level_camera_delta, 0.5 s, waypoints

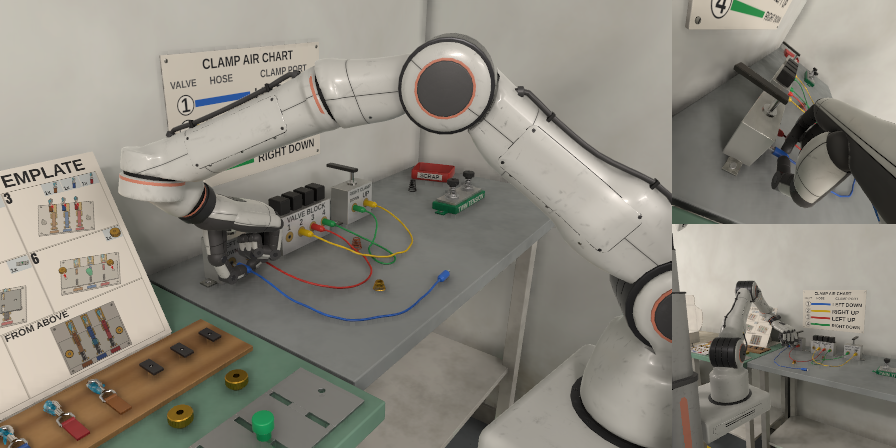R -154 453 879, 10 99 13, 65 -16 74, 0, tips 25 54 153, 26 80 155, 9 64 89, -14 61 79, -31 59 72. Base. Camera 479, 0 38 93, 100 0 0

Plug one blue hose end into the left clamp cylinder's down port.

R492499505500499501500t505525487i506474482m500500500r500500500l501500500 B500500500
